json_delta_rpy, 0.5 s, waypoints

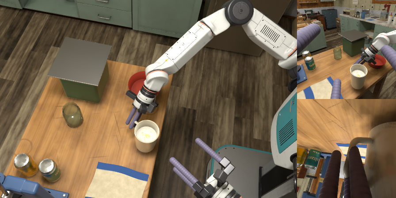R 730 81 100, 30 59 -75, -70 -40 -59, 18. L 518 295 417, 82 -57 -7, -55 -81 20, 116. Camera 586 601 1241, 7 -50 -86, -98 -21 4

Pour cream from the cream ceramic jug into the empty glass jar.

{"right": {"position": {"x": 5.3, "y": 1.5, "z": -1.7}, "rotation": {"roll": 0.3, "pitch": 1.7, "yaw": 8.8}, "grip": 0.00}, "left": {"position": {"x": -0.3, "y": -0.1, "z": 0.1}, "rotation": {"roll": 0.1, "pitch": -0.1, "yaw": 0.0}}}
